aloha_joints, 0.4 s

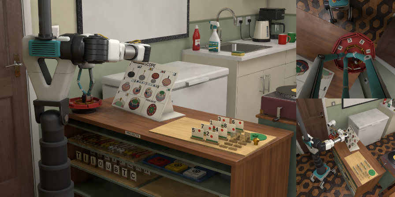R joints 81 19 -83 102 81 -96 27, 545 42 927, 0 0 -100, 57 82 0, 0, tips 0 -8 199, 4 3 199, -5 3 199. Torso joints 364. Base. Camera -1827 -902 1543, 94 24 -25, 24 -97 0
[1.417, 0.325, -1.441, 1.784, 1.414, -1.677, 0.471, 0.00, 0.000, -0.008, 0.199, 0.004, 0.003, 0.199, -0.005, 0.003, 0.199, 0.364, 0.000, 0.000, 0.000]

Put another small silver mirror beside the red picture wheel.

[1.412, 0.329, -1.444, 1.791, 1.403, -1.670, 0.474, 0.03, 0.000, 0.005, 0.195, -0.008, -0.007, 0.193, 0.008, -0.008, 0.192, 0.364, 0.000, 0.000, 0.000]
